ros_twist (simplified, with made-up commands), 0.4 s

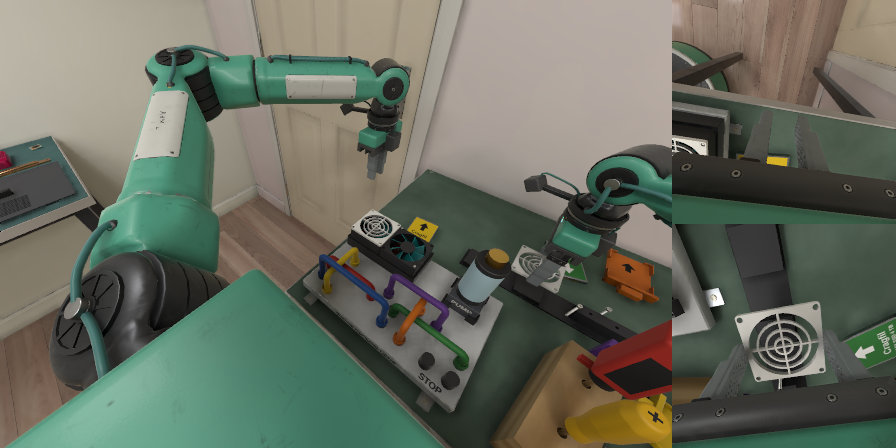R 595 -49 71, -1 0 -100, 100 -1 -1, 79. L 584 351 112, 0 0 -100, 100 2 0, 25. Base. Camera 114 56 475, 51 48 -71, 68 -73 0

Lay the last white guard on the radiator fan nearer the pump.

right_twist: {linear: {x: -0.031, y: 0.200, z: 0.078}, angular: {x: 0.00, y: -0.01, z: 0.02}}
right_gripper: {position: 0.075}
left_twist: {linear: {x: 0.000, y: 0.000, z: 0.000}, angular: {x: 0.00, y: 0.00, z: 0.00}}
left_gripper: {position: 0.025}
cmd_vel: {linear: {x: 0.000, y: 0.000}, angular: {z: 0.000}}
